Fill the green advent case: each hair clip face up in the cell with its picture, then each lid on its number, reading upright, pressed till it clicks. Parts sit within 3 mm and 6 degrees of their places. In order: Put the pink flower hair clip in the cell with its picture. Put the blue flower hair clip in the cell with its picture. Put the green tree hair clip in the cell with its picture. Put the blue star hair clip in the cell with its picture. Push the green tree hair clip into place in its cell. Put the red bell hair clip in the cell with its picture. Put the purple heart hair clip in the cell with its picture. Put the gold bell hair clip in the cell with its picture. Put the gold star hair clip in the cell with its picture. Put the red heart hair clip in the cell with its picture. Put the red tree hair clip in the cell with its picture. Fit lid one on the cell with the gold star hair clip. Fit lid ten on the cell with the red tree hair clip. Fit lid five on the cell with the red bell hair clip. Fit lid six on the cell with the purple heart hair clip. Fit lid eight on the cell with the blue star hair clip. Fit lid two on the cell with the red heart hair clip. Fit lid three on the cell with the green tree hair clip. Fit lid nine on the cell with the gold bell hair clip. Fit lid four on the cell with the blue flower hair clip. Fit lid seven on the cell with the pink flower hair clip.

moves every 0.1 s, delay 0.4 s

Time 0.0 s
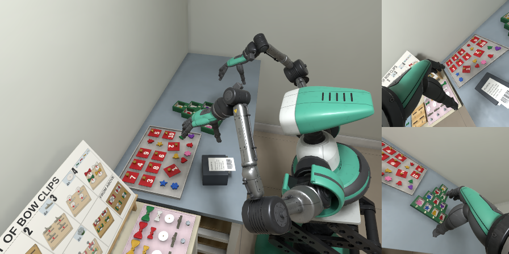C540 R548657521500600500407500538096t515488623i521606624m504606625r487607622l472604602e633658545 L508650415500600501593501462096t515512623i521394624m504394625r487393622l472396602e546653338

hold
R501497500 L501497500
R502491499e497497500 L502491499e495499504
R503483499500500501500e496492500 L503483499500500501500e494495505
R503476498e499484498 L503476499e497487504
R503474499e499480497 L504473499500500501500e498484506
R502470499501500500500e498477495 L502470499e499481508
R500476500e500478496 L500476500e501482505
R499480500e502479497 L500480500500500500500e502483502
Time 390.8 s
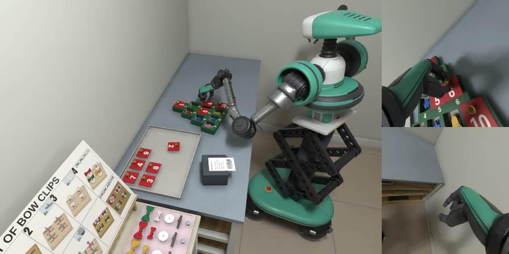C540 R690656643500600500441500581010t515529624i515565626m506544574r490540566l478539559e749677606 L520716566500600499591500460009t515466624i523443625m506442625r490457556l478458551e560695476

L500502500
hold
hold
L500501499
L500502499
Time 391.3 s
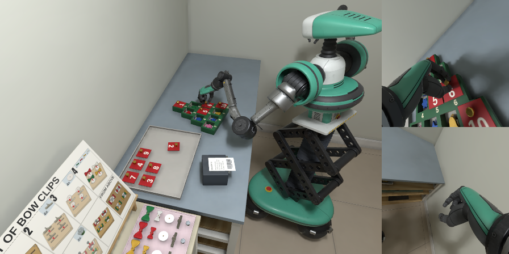C540 R690656643500600500441500581010t515529624i515565626m506544574r490540566l478539559e749677606 L519719566498600498593501462009t515467624i524444625m506442625r490459559l478460554e561696477

L500503500
L500506500
L501510499499500499500
L501514498
L502516498498500498500
L502517498
hold
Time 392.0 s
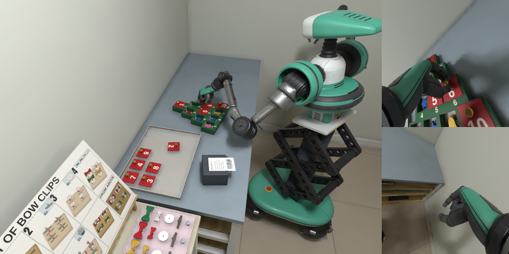C540 R690656643500600500441500581010t515529624i515565626m506544574r490540566l478539559e749677606 L519719566498600499593502462009t515467624i524444625m506442625r490459560l478460554e561696477

hold
L501516498
L500509499499500499500
L499503500499500500500
L499499500
L499496500
hold
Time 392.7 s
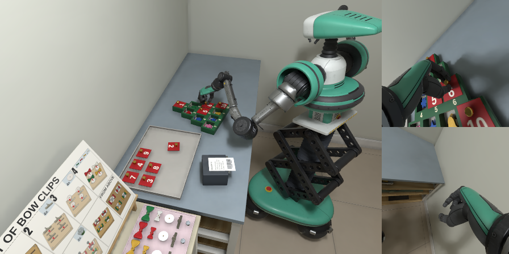C540 R690657643500600500441500581010t515529624i515565626m506544574r490540566l478539559e749677606 L520720566498600499593501462008t515466624i524443625m506441625r490459560l478460554e561696477

hold
Lt500494499i499502500m500501500r500500501
hold
Lt500496499i500501500
Lt500499499i500501499m500500499
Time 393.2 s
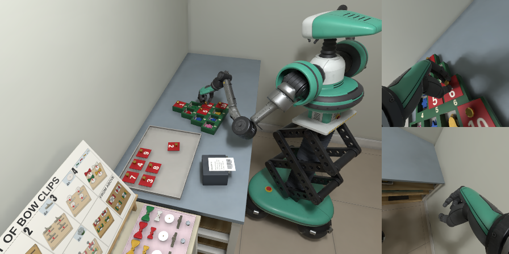C540 R690656643500600500441500581010t515529624i515565626m506544574r490540566l478539559e749677607 L519719566499600498593500462009t515467625i524444625m506442625r490459560l478460554e561696477

Lt500501500i500500499r500500499
Lt500501500i500499500m500499500
Lt500502500i500498500m500498500
Lt500502500i500497500m500497500
Lt500505500i500493500m500494500r500500501l500500501
Li500492500m500494501r500501503l500500502
Lt500502500r500502503l500500503
Lr500502503
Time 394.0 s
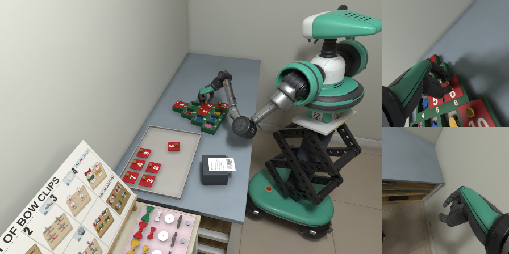C540 R690656643500600500441500581010t515529624i515565626m506544574r490540566l478539559e749677606 L519719566498600498593501462012t515469625i524442626m506441625r490459560l478460554e561696477

Lr500500502
Lr500500502l501500501
L501499500
L501497500r500500502
L500495500l500501501
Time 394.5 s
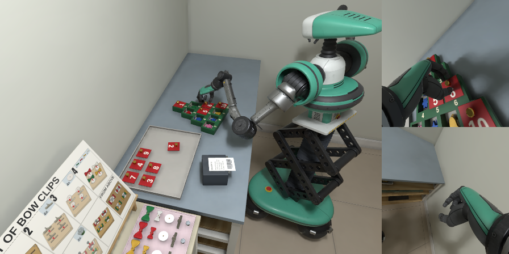C540 R690656643500600500441500581010t515529624i515565626m506544574r490540566l478539559e749677606 L519719566498600498593501462024t515473625i524434625m506434626r490461564l478460557e561696477

L500491500r500499501e496495499
L500489500
L500492499l501500501
L500497499
hold
hold
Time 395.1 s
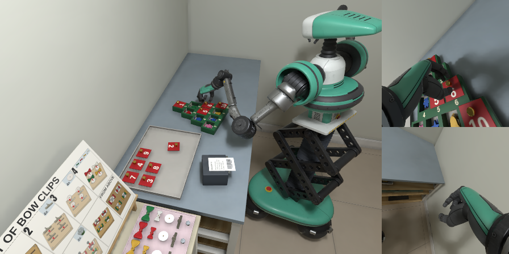C540 R690656643500600500441500581010t515529624i515565626m506544574r490540566l478539559e749677606 L520717566498600498593501462024t515473625i524434625m506434626r490460566l478461559e560695478

L500497500
L500492500
L500483500
L500476500
L500474500
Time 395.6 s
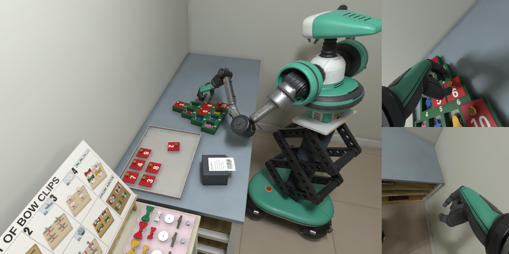C540 R690656643500600500441500581010t515529624i515565626m506544574r490540566l478539559e749677606 L519715565498600498593501462024t515473625i524434625m506434626r490460566l479461559e559694478

L500476500
L500482500
L500489500
L500495500
hold
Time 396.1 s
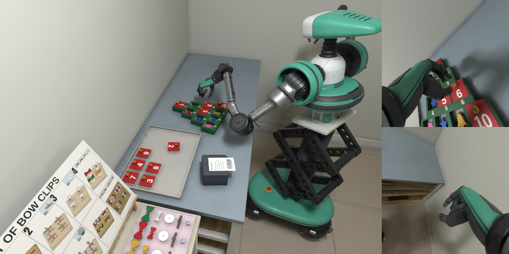C540 R690656643500600500441500581010t515529624i515565626m506544574r490540566l478539559e749677606 L519706566498600498593501463024t515473625i524434625m506434626r490460566l479461559e557692480

hold
hold
R501496499 L500496500
R501489499e499491500 L500488500501500501500e507497504
R501480499e499483498 L500479500e512493507
R501476499e500477496 L500475499e515488508
